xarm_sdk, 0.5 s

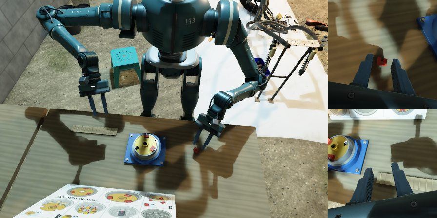R 428 -267 998, 67 24 -70, 33 -94 -1, 32. L 485 149 902, 59 -33 -74, -49 -87 -1, 32. Base. Camera 858 13 1703, -55 -3 -83, -9 100 2
right.set_servo_cartesian([427.7, -267.4, 997.7, -179.0, -45.4, 18.4])
right.set_gripper_position(250)
left.set_servo_cartesian([485.4, 148.8, 901.5, -179.6, -42.6, -29.9])
left.set_gripper_position(250)
base.move(0.0, 0.0, 0.0)

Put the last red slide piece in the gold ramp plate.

right.set_servo_cartesian([427.8, -267.4, 997.7, -179.0, -45.4, 18.4])
left.set_servo_cartesian([493.5, 141.8, 886.5, -179.5, -42.5, -30.1])
